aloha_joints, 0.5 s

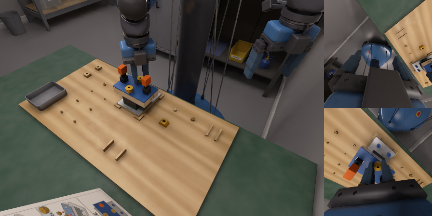R joints 17 -11 106 0 -94 -27, 352 -299 109, 0 0 -100, -17 99 0, 23. L joints -24 12 96 0 -108 24, 468 40 202, 0 0 -100, 0 -100 0, 94. Torso joints 845. Base. Camera 823 -280 481, -66 8 -74, 10 99 2
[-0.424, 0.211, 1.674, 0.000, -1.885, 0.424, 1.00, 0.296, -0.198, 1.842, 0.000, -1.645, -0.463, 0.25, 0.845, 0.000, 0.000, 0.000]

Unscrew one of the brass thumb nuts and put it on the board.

[-0.423, 0.211, 1.673, 0.000, -1.885, 0.423, 1.00, 0.291, -0.196, 1.843, -0.001, -1.648, -1.644, 0.00, 0.845, 0.000, 0.000, 0.000]
